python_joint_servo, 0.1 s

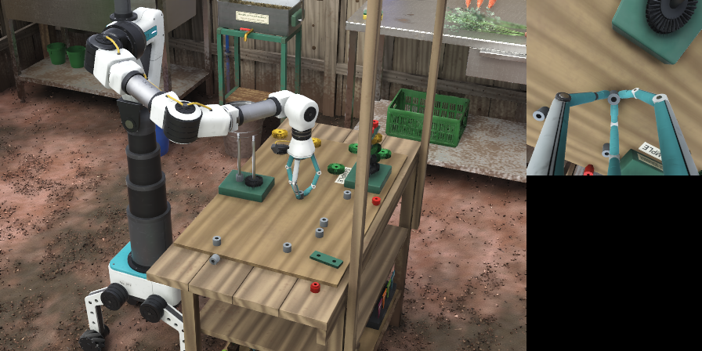R joints 76 27 -87 88 77 -86 -31, 628 -84 32, 0 0 -100, -5 100 0, 17, tips 0 -16 197, 12 8 198, -12 7 198. Torso joints 419. Base. Camera 1331 -1991 1290, -34 79 -51, 92 40 0
arm.servo_j([1.321, 0.466, -1.516, 1.538, 1.337, -1.501, -0.545])
arm.gripper.move(0.017)
arm.move_thumb(0.000, -0.016, 0.197)
arm.move_index(0.012, 0.008, 0.198)
arm.move_middle(-0.012, 0.007, 0.198)
torso.move(0.419)
base.move(0.000, 0.000, 0.000)

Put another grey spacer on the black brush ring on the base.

arm.servo_j([1.372, 0.503, -1.499, 1.626, 1.382, -1.551, -0.501])
arm.gripper.move(0.037)
arm.move_thumb(0.000, 0.014, 0.185)
arm.move_index(-0.026, -0.015, 0.177)
arm.move_middle(0.027, -0.015, 0.177)
